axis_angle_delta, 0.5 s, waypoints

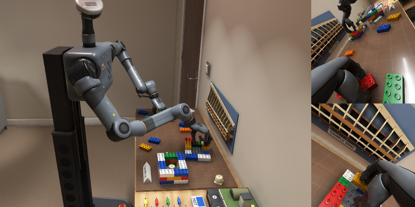R 630 -48 72, 5 0 -100, 100 3 5, 41, tips 17 18 124, 26 75 125, 6 76 123, -13 40 67. L 377 291 31, 2 0 -100, -72 69 -2, 28, tips 16 -25 123, 26 -69 125, 6 -69 124, -13 -41 58. Base. Camera 478 -1283 825, -7 91 -40, 100 8 2

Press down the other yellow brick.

right position: -5.7 -0.2 2.1; rotation: -0.02 0.17 0.99 19.6; gripper: 4.3; thumb: 0.0 0.0 0.0; index: 0.0 0.2 0.0; middle: 0.0 0.1 0.3; ring: 0.0 0.0 0.0
left position: 2.3 -4.6 3.4; rotation: -0.01 0.06 1.00 6.9; gripper: 1.3; thumb: 0.1 -0.7 -0.2; index: 0.0 0.4 -0.1; middle: 0.0 0.3 -0.1; ring: 0.0 0.0 0.0
base: 0.0 0.0 0.1
